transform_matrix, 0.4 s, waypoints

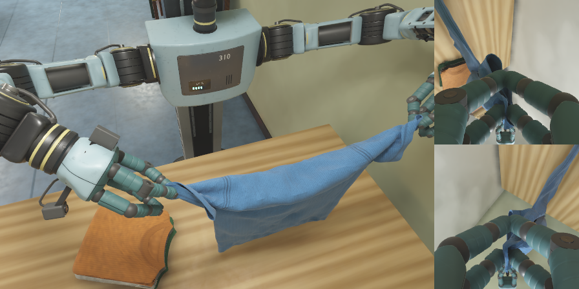R 538 -203 1233, 40 71 -58, -82 0 -57, 0, tips 19 -1 131, 19 8 133, -19 8 133, -19 -8 133. L 536 291 1234, 41 -71 -58, 82 0 58, 0, tips 19 4 131, 19 -5 133, -19 -7 133, -19 7 133. Base. Camera 706 -171 1567, -57 19 -80, 30 95 1
right matrix: 0.407 -0.820 0.402 0.538 -0.705 -0.002 0.710 -0.203 -0.581 -0.572 -0.579 1.233; gripper: 0.000; thumb: 0.019 -0.001 0.131; index: 0.019 0.008 0.133; middle: -0.019 0.008 0.133; ring: -0.019 -0.008 0.133
left matrix: 0.404 0.818 0.410 0.536 0.708 0.004 -0.706 0.291 -0.579 0.575 -0.577 1.234; gripper: 0.000; thumb: 0.019 0.004 0.131; index: 0.019 -0.005 0.133; middle: -0.019 -0.007 0.133; ring: -0.019 0.007 0.133
base: 0.000 0.000 0.000

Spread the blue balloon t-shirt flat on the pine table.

right matrix: 0.408 -0.820 0.402 0.552 -0.704 -0.002 0.710 -0.208 -0.581 -0.573 -0.578 1.214; thumb: 0.019 0.026 0.111; index: 0.019 -0.034 0.099; middle: -0.019 -0.035 0.098; ring: -0.019 0.035 0.098
left matrix: 0.404 0.818 0.410 0.550 0.707 0.005 -0.707 0.296 -0.580 0.575 -0.577 1.215; thumb: 0.019 -0.023 0.112; index: 0.019 0.038 0.097; middle: -0.019 0.037 0.097; ring: -0.019 -0.037 0.097
